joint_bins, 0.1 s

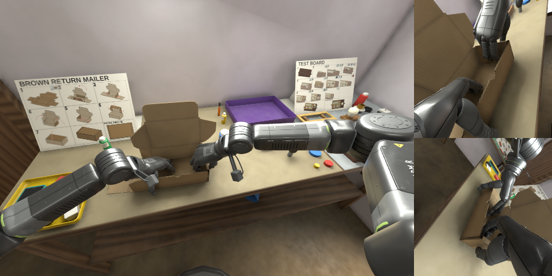R joints 92 48 -103 112 73 -39 -13, 464 -106 43, 28 -9 -96, 20 98 -4, 23, tips 15 32 124, 24 70 125, 6 70 125, -10 40 65, -21 39 60. L joints 59 38 -67 111 53 -64 27, 456 58 19, -6 -5 -100, -75 66 1, 96, tips 16 7 123, 21 -105 124, 4 -104 126, -13 -106 122, -28 -104 102. Torso joints 249. Base. Camera 110 -20 541, 71 -18 -69, -23 -97 2

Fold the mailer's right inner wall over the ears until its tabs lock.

128 128 128 128 128 128 128 0 129 137 123 128 123 126 128 124 126 128 128 127 128 128 127 128 128 128 128 128 128 128 255 128 128 128 128 128 128 128 128 128 128 128 128 128 128 128 128 128 128 128
